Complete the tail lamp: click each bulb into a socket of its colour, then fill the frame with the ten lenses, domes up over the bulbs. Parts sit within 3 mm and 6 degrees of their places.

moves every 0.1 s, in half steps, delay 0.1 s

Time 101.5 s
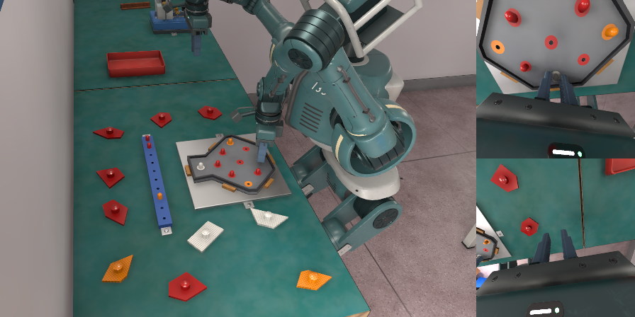C540 R477649556500600500472500596022e524620608 L531683471500600500506500600018e538572421

R483512457 L500456496500500500504
R474516435 L500450468500504500500
R469520422 L500454435500508500500
R465522411 L502468411500510500500
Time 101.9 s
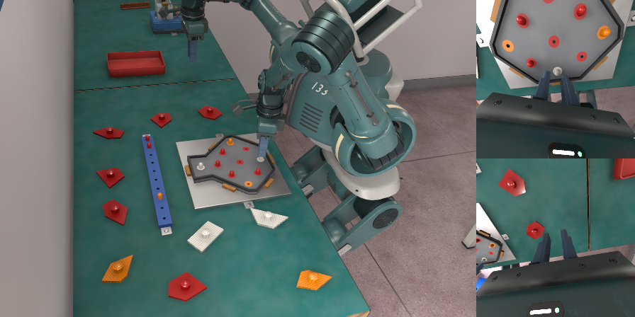C540 R473651546500600500472500596022e516612602 L531674467500600500508500600022e545570407

R461524406e440446435 L504482400500510500500
R461524406e439452427 L502490396499510498500
R463524405e441462422 L501492394499510498500
R463524405e442474418 L502492396498510501500e568562387
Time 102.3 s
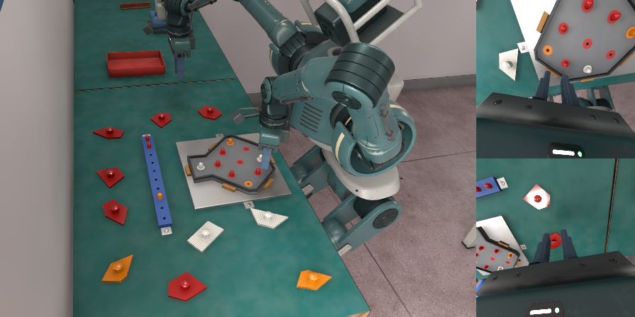C540 R465656526500600501472499596022e503602587 L531670445500600501516499599022e558576383

R460524404e444482412 L502492396498510501500e569592380
R459524402e447488409 L501494394497510499500e573608390
R460526404e453496407 L501494392497510499500e581612410
R462528408e458504409 L500492395498510501500e586600434
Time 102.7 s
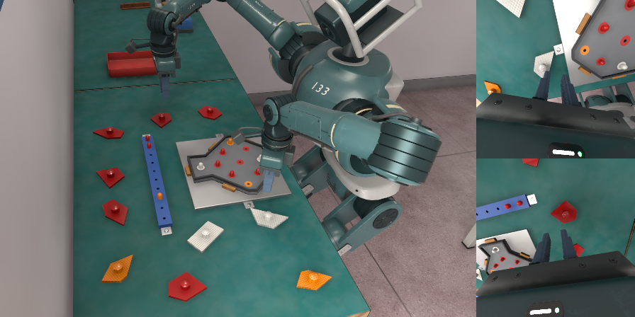C540 R457661508500600501472499596022e494599572 L531669426500600501522499597022e570592364

R464536413e463514411 L500492395498510501500e585590454
R472548429e470522428 L500492395497510499500e576586470
R480556450e477526447 L501492392499510498500e570578481
R489546477 L501490394499510498500
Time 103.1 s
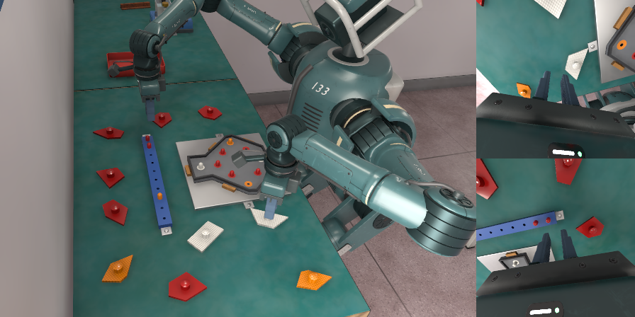C540 R449671488500600500472500596022e484603552 L531667400500600501531499595022e592617352

R495530493 L500490397498510501500
R498514501500500500500 L499492406498510501500
R500504500 L499492416497508499500
L499494436497506499500
